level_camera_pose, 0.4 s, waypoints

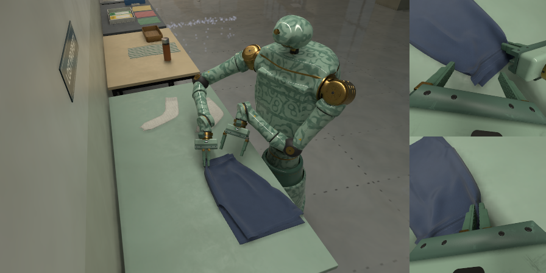R -23 945 964, 0 70 -72, -100 0 0, 8. L 102 910 1019, -33 74 -58, -87 0 49, 100. Base. Camera 1791, -2 63 78, 100 3 0
R494736491500570428400500500008 L525727505467574442413500549100 B500500500

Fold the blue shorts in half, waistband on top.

R494736491499570428400500500006 L525731505
